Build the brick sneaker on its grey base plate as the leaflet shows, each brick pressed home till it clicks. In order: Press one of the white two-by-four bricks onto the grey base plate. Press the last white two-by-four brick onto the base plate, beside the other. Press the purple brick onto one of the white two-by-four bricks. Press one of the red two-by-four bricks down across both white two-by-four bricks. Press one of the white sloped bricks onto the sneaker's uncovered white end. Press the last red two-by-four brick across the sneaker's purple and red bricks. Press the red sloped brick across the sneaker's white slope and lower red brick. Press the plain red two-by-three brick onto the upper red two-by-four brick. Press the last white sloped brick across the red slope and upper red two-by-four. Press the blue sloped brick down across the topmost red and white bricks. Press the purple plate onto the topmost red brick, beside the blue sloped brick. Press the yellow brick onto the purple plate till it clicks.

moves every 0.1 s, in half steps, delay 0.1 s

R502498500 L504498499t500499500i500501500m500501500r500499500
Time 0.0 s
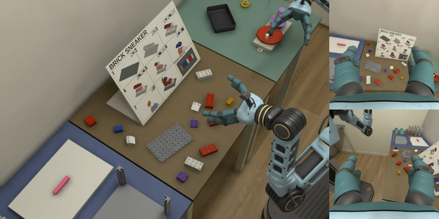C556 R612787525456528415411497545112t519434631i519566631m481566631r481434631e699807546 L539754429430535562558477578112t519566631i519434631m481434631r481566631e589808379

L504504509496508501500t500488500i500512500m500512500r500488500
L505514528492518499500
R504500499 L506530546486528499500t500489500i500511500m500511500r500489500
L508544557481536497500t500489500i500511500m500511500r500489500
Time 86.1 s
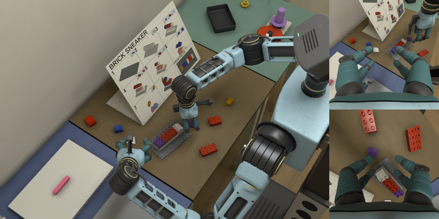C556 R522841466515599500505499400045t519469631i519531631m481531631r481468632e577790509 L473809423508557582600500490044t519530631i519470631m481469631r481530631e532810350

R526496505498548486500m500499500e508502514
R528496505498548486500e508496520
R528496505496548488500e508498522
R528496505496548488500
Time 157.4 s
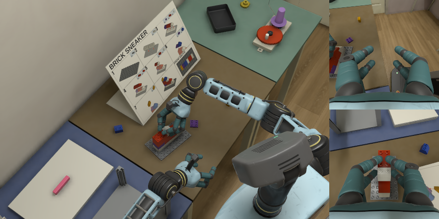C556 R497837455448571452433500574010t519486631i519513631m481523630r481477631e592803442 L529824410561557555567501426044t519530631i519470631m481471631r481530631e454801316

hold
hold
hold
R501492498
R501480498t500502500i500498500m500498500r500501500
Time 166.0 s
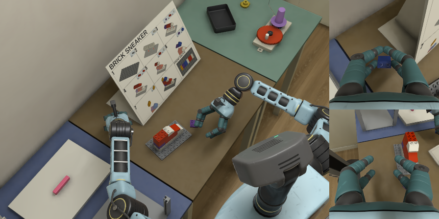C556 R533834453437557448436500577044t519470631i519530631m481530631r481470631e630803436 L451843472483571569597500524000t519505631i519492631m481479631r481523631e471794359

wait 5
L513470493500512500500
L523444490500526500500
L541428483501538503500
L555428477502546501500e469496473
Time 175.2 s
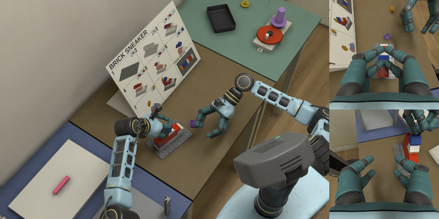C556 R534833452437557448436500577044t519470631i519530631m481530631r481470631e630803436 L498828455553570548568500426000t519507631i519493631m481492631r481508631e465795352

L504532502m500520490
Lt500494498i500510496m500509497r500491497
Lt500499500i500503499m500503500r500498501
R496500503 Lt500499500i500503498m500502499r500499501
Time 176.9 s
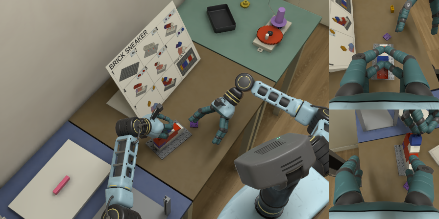C556 R534833452437557448436500577111t519436632i519563632m481563632r481437632e629803436 L498829455553570548568500426000t519507630i519494630m481495628r481506626e465795353

Rt500501500i500498500m500498500r500502500 Lm500496502r500504503
R496500503503510495500t500512500i500488500m500488500r500512500 L497504496t500502500i500499499m500491503r500508503
R494498503505524491500 L498474490500502500500t500513501i500488501m500480504r500520505
R494496503509536487500t500510499i500489499m500489499r500511499 L500448462503502499500t500521501i500478501m500470504r500530505
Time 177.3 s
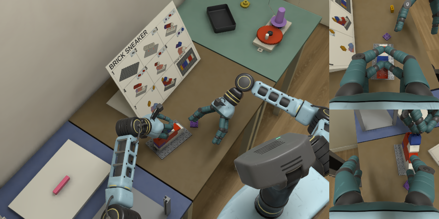C556 R533833453436558450438500579103t519441632i519560632m481560632r481440632e630803436 L498829455553570548568499426000t519508630i519493630m481493628r481507626e465795353

R493492501510542485500t500509499i500490499m500490499r500510499 L505426426507502495500t500521501i500477501m500473503r500526503e456506437
R496490500510544485500t500510498i500489498m500489499r500511498 L511426388508502493500m500485501r500515501e449514408
R494492503508546484500t500512493i500488492m500488493r500512492 L513438367507504490500m500495500r500505500e451518391
R491496509507546483500t500514486i500486486m500487487r500514486 L514454361507504490500r500500499
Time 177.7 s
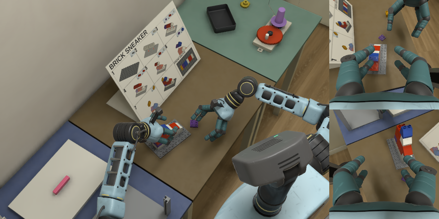C556 R532833454432566469458500591077t519454630i519547630m481547631r481453630e636799435 L499818444554568550567500426043t519530632i519471632m481466632r481534631e459796344

R489500512507546483500t500516483i500483483m500483483r500516483 L513468358507506490500m500501500r500498500
R489500512505546482500t500513486i500486486m500486485r500514486 L514476356505506491500i500500499m500502499
R489500512505546482500t500510491i500490490m500489489r500510490 L513482354505506491500t500500499r500498500
R488500514503546481500t500501500i500499500m500500499r500501500 L515484354505506491500
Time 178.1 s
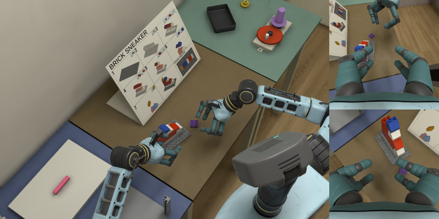C556 R530833457434574488483500599041t519472613i519529614m481529614r481471614e638796435 L501812421558563552566501425045t519531632i519469631m481467631r481533631e452798323

R490502515500546482500t500505497i500492496m500492496r500508496 L516484357505506491500t500499500m500501500
R489504517500548482500t500501498i500498497m500498497r500502497 L514484374505504491500m500501500r500499500
R489504517499548481500i500499497m500498497r500501497 L512486396504504493500
R490506520499548481500i500501500r500499500 L508490428m500501500r500499500
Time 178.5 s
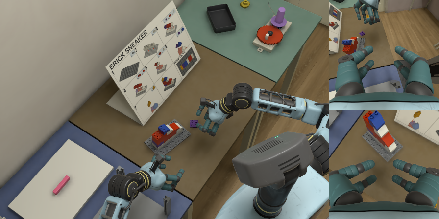C556 R529834460441581505509500600032t519476610i519524610m481524610r481476610e635797437 L503810399562558553565500424044t519530631i519470631m481468631r481532631e450793300

R491506522497546480500i500501500m500501500r500499500 L505494460m500501500r500498500
R491508522496546482500
R491508522494546481500 Lm500501500
R492508520493546483500i500500499
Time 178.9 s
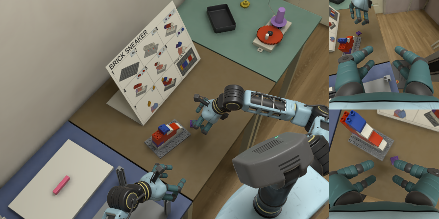C556 R527835464453587517535500594034t519475609i519525610m481525610r481475610e628801438 L503809393563557552564500423044t519530631i519470631m481469631r481530631e450788290

R492508520493546483500
R492510520492546485500
R492510520490546484500
R493512521488546485500
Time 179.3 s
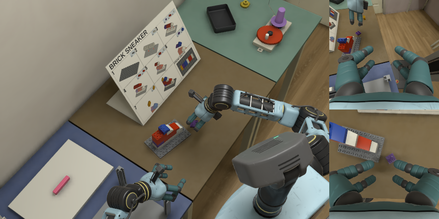C556 R526837468467591523558500581034t519475609i519525609m481525610r481475610e618805439 L503809392563557552564500423044t519530631i519470631m481469631r481530631e450788290

R496512521488546485500
R496514521487546486500
R496514521487546486500
R496516521486546488500e448498505
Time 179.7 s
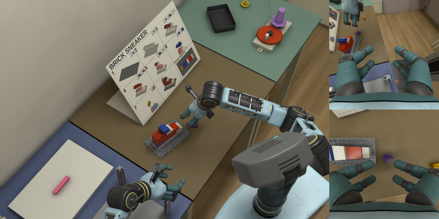C556 R525839472481596523577500563034t519475609i519525609m481525610r481475610e608806440 L503809393563557552564500423044t519530631i519470631m481469631r481530631e450788290

R498516521485546490500
R499518520484546492500
R500520518484546492500
R500522518485546494500
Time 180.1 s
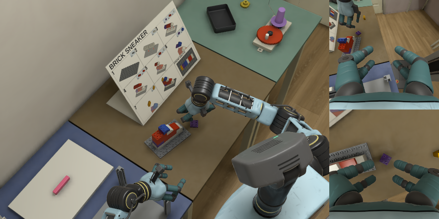C556 R525842475492598517591500541034t519475609i519525609m481525610r481475610e600806440 L503809392563557552564500423044t519530631i519470631m481469631r481530631e450788290

R500524518485546494500
R501526516484546496500
R502530514481546497500
R505534512483544498500
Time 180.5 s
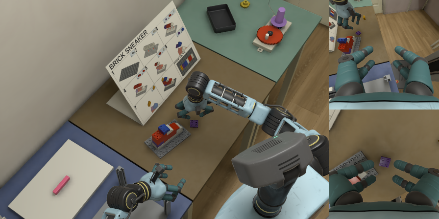C556 R525847478499600509599500516034t519475609i519525609m481525610r481475610e593806440 L503809392563557552564500423044t519530631i519470631m481469631r481530631e450788290

R506534510485540499500
R504526505489528499500
R504516502
R501506498497506501500
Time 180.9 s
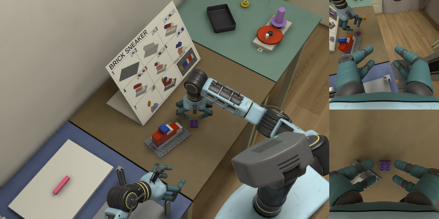C556 R525852480501600500600499495034t519475609i519525609m481525610r481475610e589807439 L503809393563557552564500423044t519530631i519470631m481469631r481530631e450788290

hold
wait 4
L504500500
hold
hold
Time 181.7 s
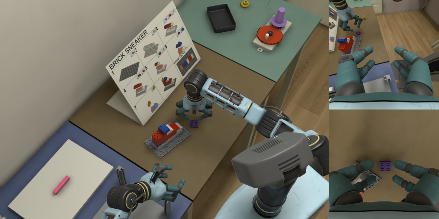C556 R525853480500600499600499493034t519475609i519525609m481525610r481475610e589807439 L503809393563557552564500423044t519530631i519470631m481469631r481530631e450788290

hold
R508520502502500501500
R512540504t500505500i500495500m500496499r500504499
R512552504
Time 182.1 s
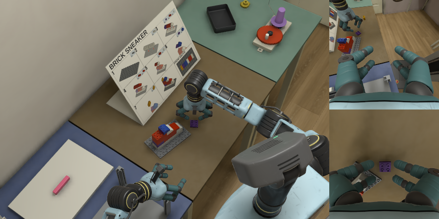C556 R526854480500600500600500493034t519475609i519525609m481525610r481475610e589807438 L504809393563557552564500423044t519530631i519470631m481469631r481530631e450788290

R508550502i500495500m500496499r500504499
R504534500t500505500i500495500m500495500r500505500
Rt500505500i500495500m500495500r500505500
Rt500505500i500495500m500495500r500505500
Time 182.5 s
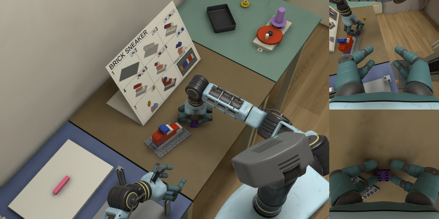C556 R526862480500600500600500493022t519481609i519519609m481520609r481480609e590809437 L504809393563557552564500423044t519530631i519470631m481469631r481530631e450788290

Rt500505500i500495500m500495500r500505500
Rt500505500i500495500m500499500r500501500
Rt500505500i500495500r500500499
Rt500505500i500495500m500500499r500500499
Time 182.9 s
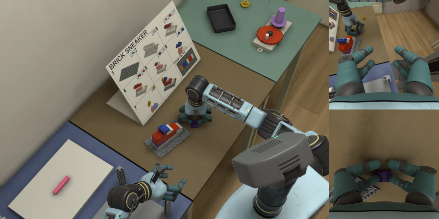C556 R527862480500600500600500493010t519487609i519513609m481518610r481482610e590809437 L504809393563557552564500423044t519530631i519470631m481469631r481530631e450788290

Rt500505500i500495500
Rt500505500i500495500
Rt500505500i500495500 L503498499
Rt500501499i500499499m500498499r500502499
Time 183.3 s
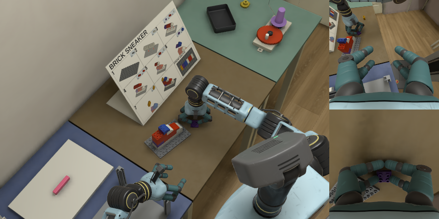C556 R527862480500600500600500493000t519493609i519508609m481518609r481482609e590809437 L504809393563557552564500423044t519530631i519470631m481469631r481530631e450788290

R503496499t500503496i500494495m500492496r500508496
R501478498t500501498i500498497m500496498r500504498
R501458498t500500499i500499499m500497499r500503499e505488512
R501444498
R501442498
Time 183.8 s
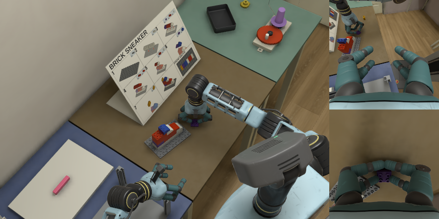C556 R527859480500600500600500493000t519494608i519507608m481518609r481482609e590808437 L504809393563557552564500423044t519530631i519470631m481469631r481530631e450788291

R503456499
hold
hold
hold
